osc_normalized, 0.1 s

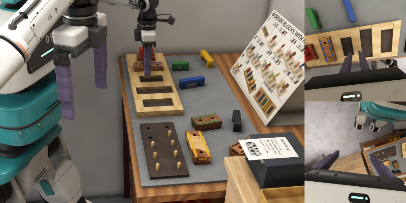R 334 -164 1154, 0 0 -100, 0 100 0, 128. L 216 480 907, 0 1 -100, 48 -88 -1, 26. Base. Camera 735 -833 1591, -31 81 -50, 93 36 2

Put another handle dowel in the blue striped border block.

[0.000, 0.000, 0.000, 0.000, 0.000, 0.000, -1.00, 0.097, -0.138, -0.001, 0.000, 0.000, 0.000, 0.60, 0.000, 0.000, 0.000]
